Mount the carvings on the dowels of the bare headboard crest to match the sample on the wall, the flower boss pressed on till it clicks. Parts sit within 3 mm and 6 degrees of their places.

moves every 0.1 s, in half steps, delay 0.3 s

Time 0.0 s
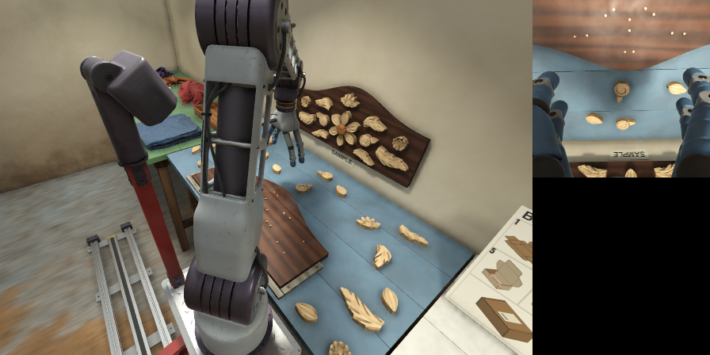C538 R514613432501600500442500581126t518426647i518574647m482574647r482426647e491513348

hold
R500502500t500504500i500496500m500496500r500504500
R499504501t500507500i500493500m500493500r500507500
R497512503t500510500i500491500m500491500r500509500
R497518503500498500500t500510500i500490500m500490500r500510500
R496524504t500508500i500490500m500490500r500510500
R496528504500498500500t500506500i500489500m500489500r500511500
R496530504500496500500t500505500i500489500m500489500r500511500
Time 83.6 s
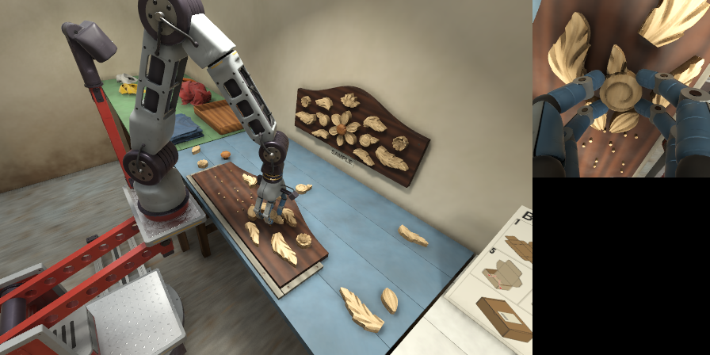C538 R503653396499600499439498420032t519476646i518523646m482522646r482477646e448515408

hold
hold
hold
R499504501500498497500
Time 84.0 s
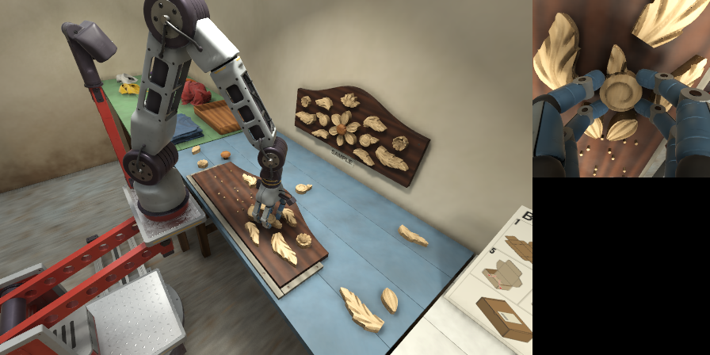C538 R502656395498600499438498422032t519476646i518523646m482522646r482477646e451516407

R499508501501498496500
R500508500
R500508500i501488497m501489497r501511497
R500510500
R500510500
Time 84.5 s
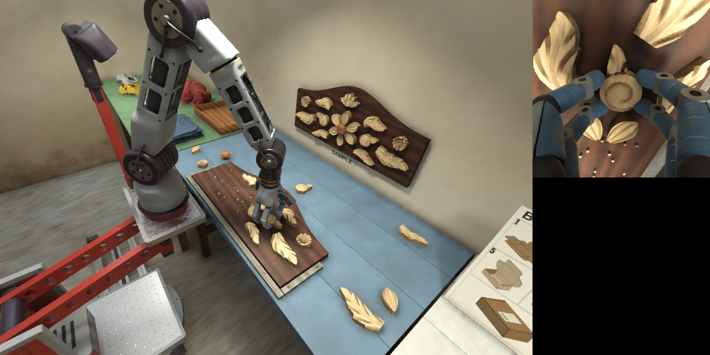C538 R502657396500600499439499421032t519476646i518523646m482522646r482477646e451516407

R500508500
R500508500
hold
hold
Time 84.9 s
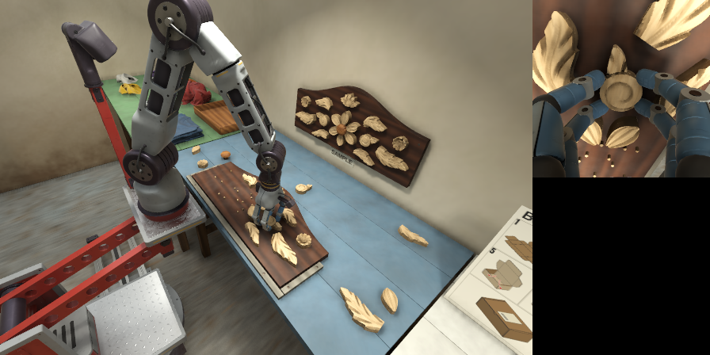C538 R502659396500600499439499421032t519476646i518524646m482523646r482477646e453517407

R500500500
Ri501487496m501488496r501511496
hold
Ri501487496m501488496r501511496
Rt500508498i501489497m501490497r501509497
Rt500503499i500495499m500496499r500504499
R500502500t500499500i500501500m500501500r500500501
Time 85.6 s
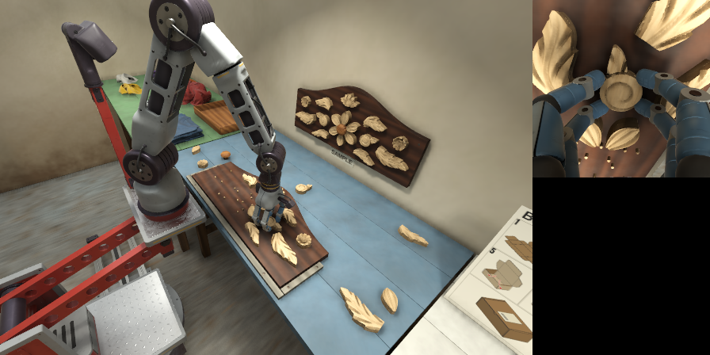C538 R502660396500600499439499421032t519476646i518523646m482523646r482477646e454517407

Rr500499500
Ri500501500m500501500
Rt500499500r500499500
Rt500498500i500502500m500502500r500498500
Rt500497500i500503500m500503500r500497500
hold
Rt500499500i500502500m500503500r500498500
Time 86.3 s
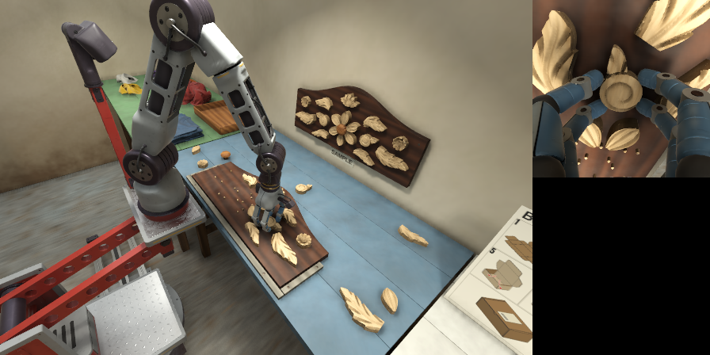C538 R502660396500600499439499421037t519473646i518526646m482525646r482475646e454517407

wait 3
R500494500
R500484500t500501500i500499500
R504470504
R512460511i500499500
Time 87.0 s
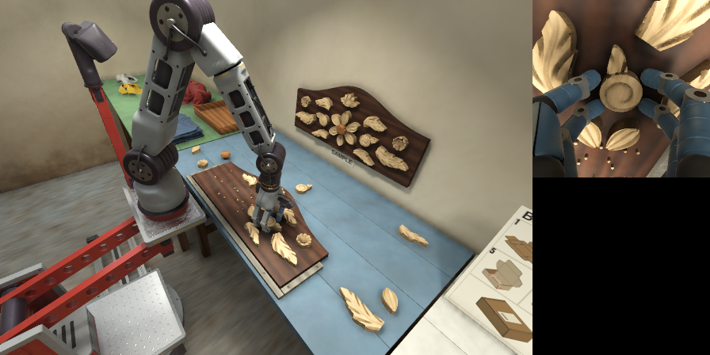C538 R502660396500600499439499421042t519471646i518529646m482528646r482472646e454517407

R531464528i500501500
R552474544t500499500i500501500r500499500
R572486561
R585494573
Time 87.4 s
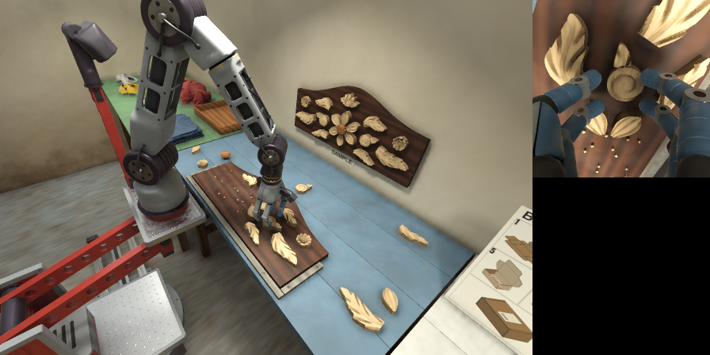C538 R504653397500600499439499421040t519472646i518528646m482529646r482472646e449515408

R594502581
R596502582
R596500582501502499500
R594500581
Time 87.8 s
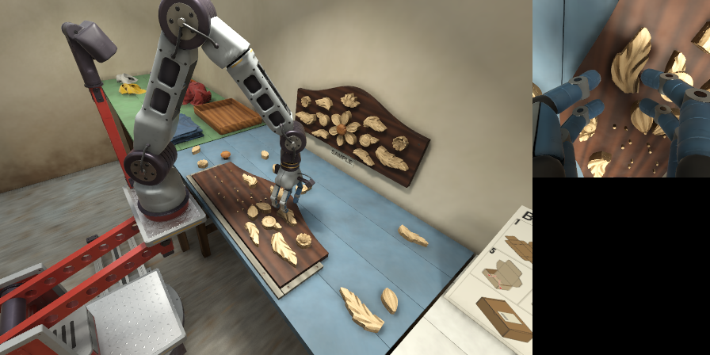C538 R520651411500600499439499421042t519471646i518529647m482529646r482471646e455518414

R594502581
R596502582
R597500581
R596500579501502499500
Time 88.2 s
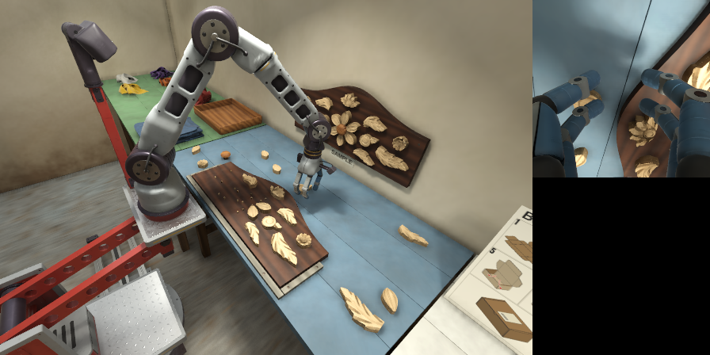C538 R540651429500600499438499422042t519471646i518529647m482529646r482471646e468525422

R587500574
R575500566
R556500549
R535502530
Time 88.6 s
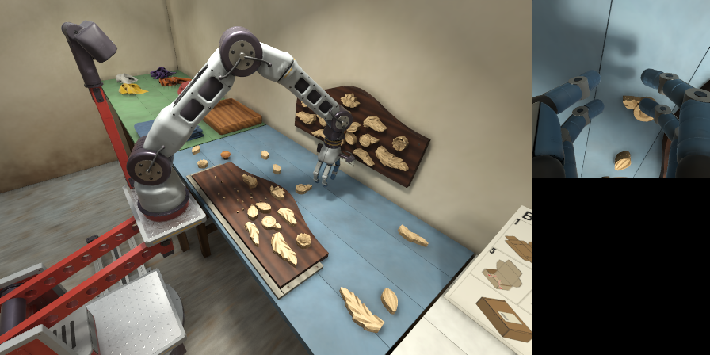C538 R560651446500600499437499422042t519471646i518529647m482529646r482471646e481536430

R518500513
hold
R500500500
hold
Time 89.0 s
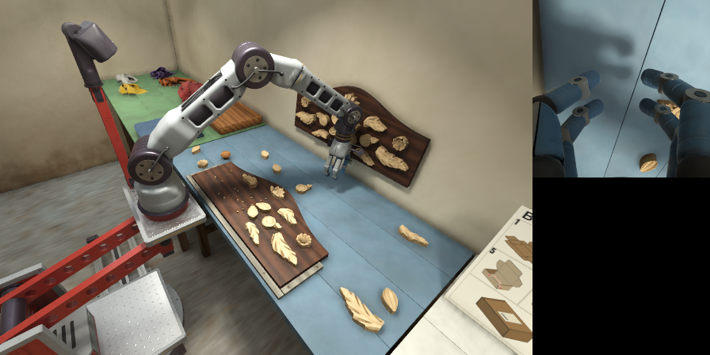C538 R571651455500600499437499422042t519471646i518529647m482529646r482471646e488546436

hold
B500496500
B500487500
B500476500
R500500500501500501500 B500465500
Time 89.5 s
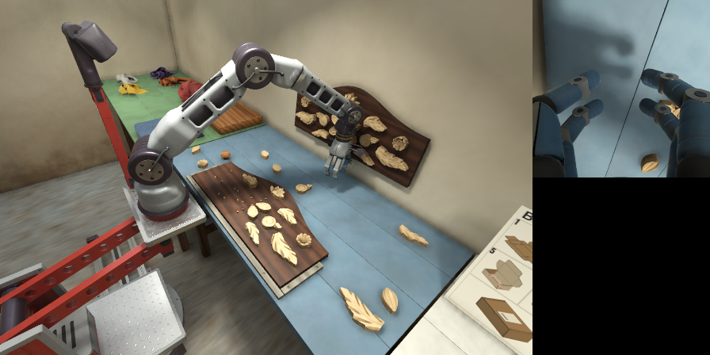C538 R571651456500600499437500422042t519471646i518529647m482529646r482471646e489546436

B499455500
B499447500
B500441500
B501436501
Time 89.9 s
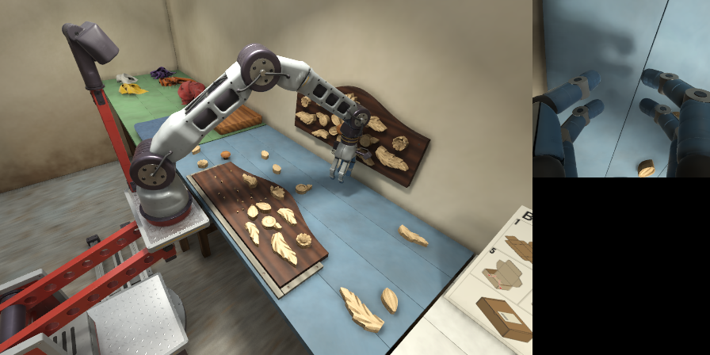C538 R576651449500600500437500422042t519471646i518529647m482529646r482471646e494546429

B500433501
B499432500
B500433500
B500435500
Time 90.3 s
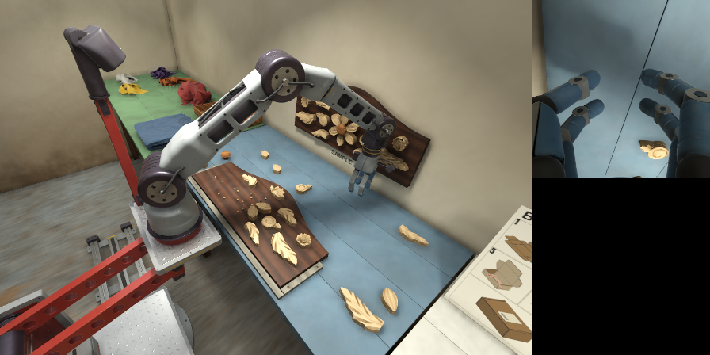C538 R590651429500600500437500422042t519471646i518529647m482529646r482471646e508546409

R500500500 B500439500
B500445500
B500453501
B500462501
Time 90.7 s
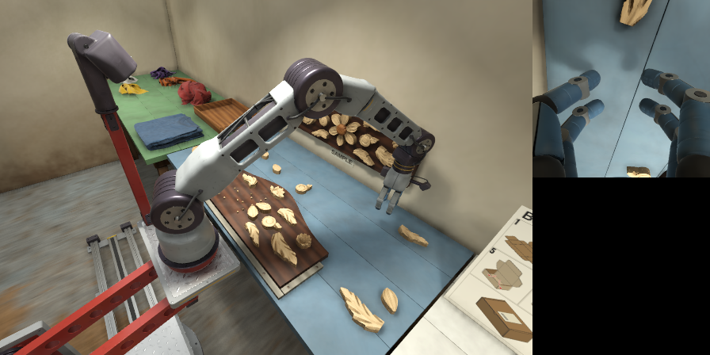C538 R607651405500600500437500422042t519471646i518529647m482529646r482471646e525546385

B500471500
B500482500
B500493500
hold
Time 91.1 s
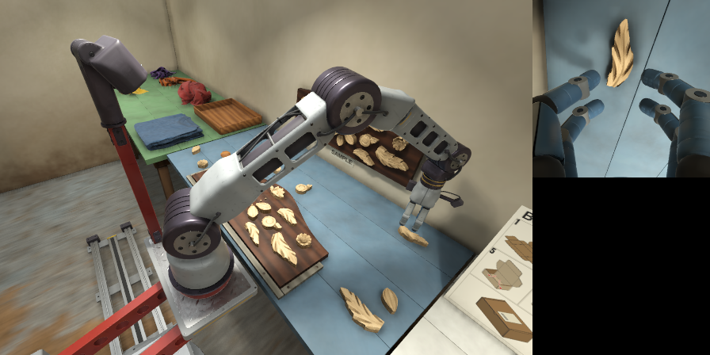C538 R619651388500600500437500422042t519471646i518529647m482529646r482471646e537547369

hold
hold
hold
R504508498
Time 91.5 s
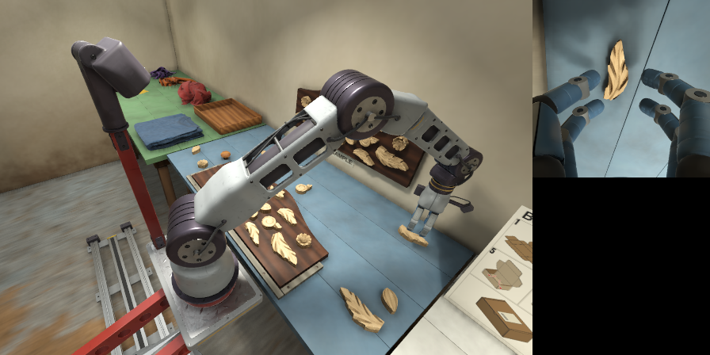C538 R622651385500600500437500422042t519471646i518529647m482529646r482471646e540547365

R508518500
R508530500499502499500
R507534498
R504538498
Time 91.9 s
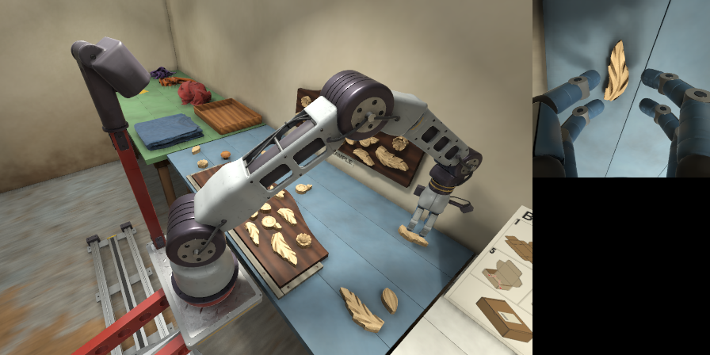C538 R622652385500600500437500422042t519471646i518529647m482529646r482471646e540547365

R503538500
R500532500
R500526500t500501500i500498500m500499500r500501500
R500516500t500505500i500495500m500495500r500504500
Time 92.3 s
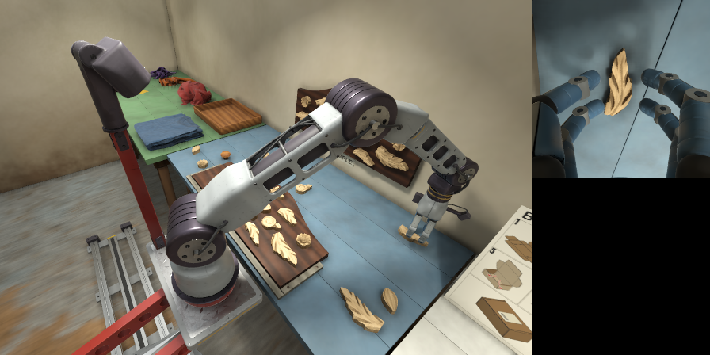C538 R624659384500600499437500422042t519471646i518529647m482529646r482471646e543551365

R500508500t500508500i500492500m500492500r500508500
R500504500t500510500i500490500m500490500r500510500
Rt500510500i500490500m500490500r500511500
Rt500500499i500498499m500496499r500504499
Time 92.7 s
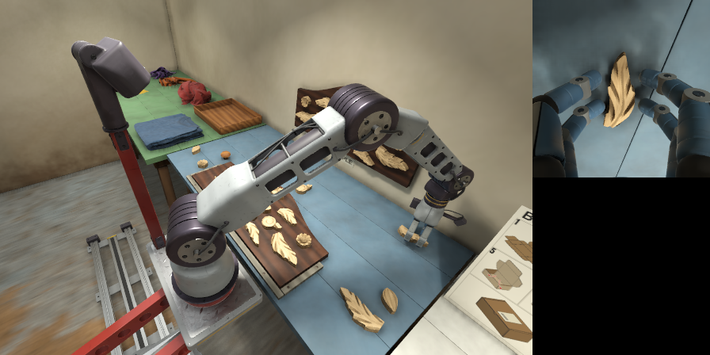C538 R624664384500600499437500422036t519474646i518526646m482526646r482473646e545553366

Rt500501498i500495497m500491496r500509496
Rt500504497i500492496m500487495r500513495
hold
R499498501t500504499
